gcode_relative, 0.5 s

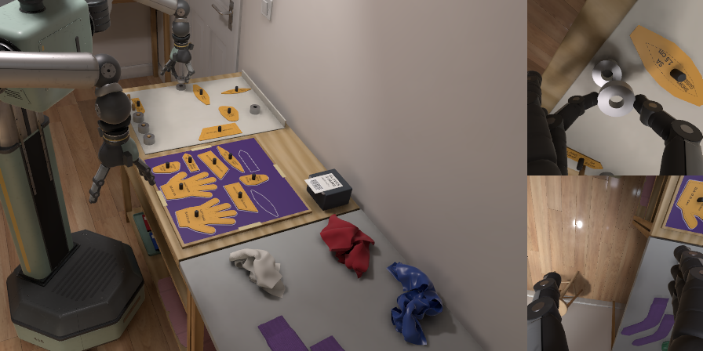R 490 -300 340, -1 0 -100, 50 87 0, 126, tips 0 -75 145, 23 74 147, 0 74 147, -23 74 147. L 164 703 71, 0 0 -100, 99 -16 0, 37, tips 0 29 145, 23 -86 141, 0 -25 146, -23 -89 140. Base. Camera 1064 -1123 1197, -19 75 -63, 94 32 10

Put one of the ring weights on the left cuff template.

T1 G91 G1 X0.3 Y-0.2 Z-0.2
T2 G91 G1 X81.1 Y-106.0 Z8.9 A0.4 B0.4 C-0.7 S21.5
T2 M100 (index) 0.0 1.0 -0.2
T2 M100 (ring) 0.0 -0.5 -0.7
